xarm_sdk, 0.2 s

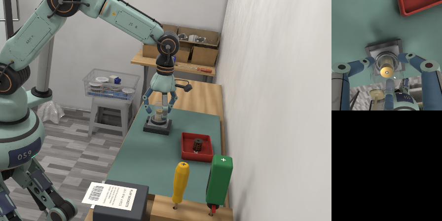R 471 239 88, 1 0 -100, -33 -94 0, 59, tips 0 -36 146, 36 12 146, -29 25 146. Base. Camera 981 -694 606, -42 80 -43, 85 51 12
arm.set_servo_cartesian([470.7, 239.5, 88.0, -180.0, -0.4, -19.5])
arm.set_gripper_position(352)
arm.move_thumb(0.0, -36.3, 145.5)
arm.move_index(35.9, 12.1, 145.9)
arm.move_middle(-29.0, 24.8, 145.9)
base.move(0.0, 0.0, 0.0)

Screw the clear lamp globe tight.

arm.set_servo_cartesian([469.9, 238.8, 110.7, -179.1, -1.0, -19.6])
arm.set_gripper_position(596)
arm.move_thumb(0.0, -58.7, 146.5)
arm.move_index(51.1, 26.8, 146.9)
arm.move_middle(-50.4, 31.8, 146.4)
base.move(0.1, 0.1, 0.0)
